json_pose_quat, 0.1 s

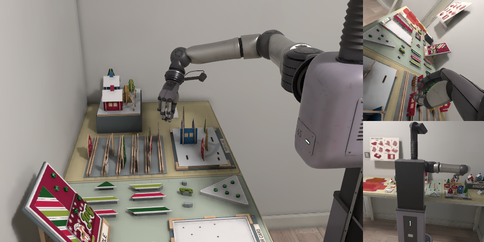R 372 -427 128, 4 6 -100, 50 86 7, 14, tips 12 26 104, 20 53 105, 6 53 105, -8 34 55. Base. Camera 451 622 614, -10 -90 -43, -99 11 1
{"arm": {"position": [0.372, -0.427, 0.128], "rotation": [0.012, 0.262, 0.964, 0.035], "gripper": 0.014, "thumb": [0.012, 0.026, 0.104], "index": [0.020, 0.053, 0.105], "middle": [0.006, 0.053, 0.105], "ring": [-0.008, 0.034, 0.055]}, "base": [0.000, 0.000, 0.000]}

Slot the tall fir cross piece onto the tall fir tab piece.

{"arm": {"position": [0.402, -0.413, 0.131], "rotation": [0.016, 0.369, 0.929, 0.028], "middle": [0.005, 0.054, 0.105], "ring": [-0.008, 0.034, 0.054]}}
